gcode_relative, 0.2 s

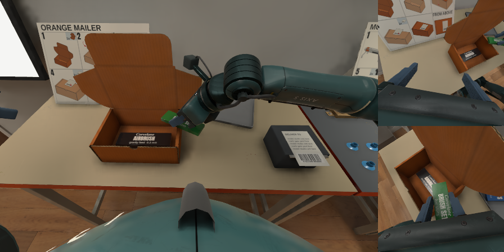R 420 41 130, 30 59 -75, 89 -46 0, 38. L 367 428 212, 55 -39 -74, -57 -82 0, 110. Base. Head 2 47. Camera 109 3 427, 68 2 -73, 3 -100 0

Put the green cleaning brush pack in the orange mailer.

T1 G91 G1 X0.0 Y39.5 Z1.4 A-0.1 B0.1 C8.5 S27.9
